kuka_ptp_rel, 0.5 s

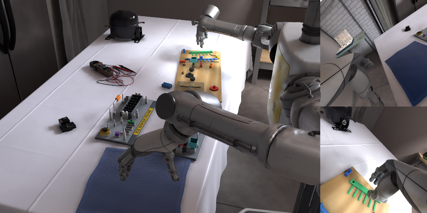R joints -3 67 14 69 36 -68 55, 395 -915 65, 0 1 -100, 26 -97 0, 25, tips 15 30 134, 26 71 136, 7 71 135, -11 43 71. L joints 64 110 -59 131 -99 55 -131, 454 357 257, 0 0 -100, -100 0 0, 104, tips 9 10 133, 25 -112 135, 6 -113 135, -11 -113 131. Torso joints 661. Base. Camera 327 1006 875, 13 -83 -54, -99 -15 -1

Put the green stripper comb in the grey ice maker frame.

R: PTP_REL {A1 1.03, A2 -1.22, A3 -1.13, A4 -2.08, A5 -0.97, A6 1.44, A7 0.35}
R: GRIP(24.9)
